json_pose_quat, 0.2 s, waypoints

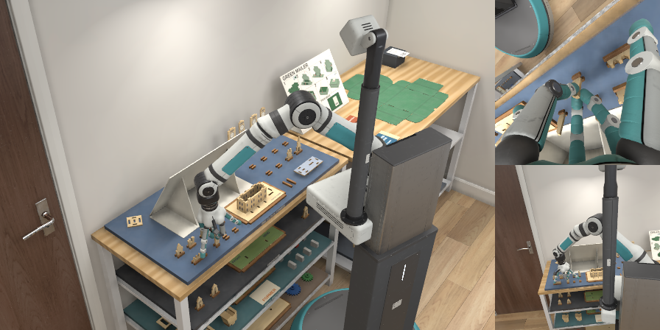R 271 538 77, 4 -12 -99, 96 29 0, 3, tips 0 -10 146, 99 -32 140, 6 7 147, -6 7 146, -96 -31 143. Base. Camera -1073 1237 1461, 69 -43 -58, -54 -84 -1
{"arm": {"position": [0.271, 0.538, 0.077], "rotation": [0.050, 0.593, 0.803, -0.036], "gripper": 0.003, "thumb": [0.000, -0.010, 0.146], "index": [0.099, -0.032, 0.140], "middle": [0.006, 0.007, 0.147], "ring": [-0.006, 0.007, 0.146], "little": [-0.096, -0.031, 0.143]}, "base": [0.000, 0.000, 0.000]}

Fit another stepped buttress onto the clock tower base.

{"arm": {"position": [0.272, 0.538, 0.088], "rotation": [0.050, 0.590, 0.805, -0.036], "gripper": 0.000, "thumb": [0.000, 0.004, 0.137], "index": [0.094, -0.031, 0.143], "middle": [-0.004, -0.005, 0.138], "ring": [0.002, -0.004, 0.137], "little": [-0.100, -0.032, 0.140]}}
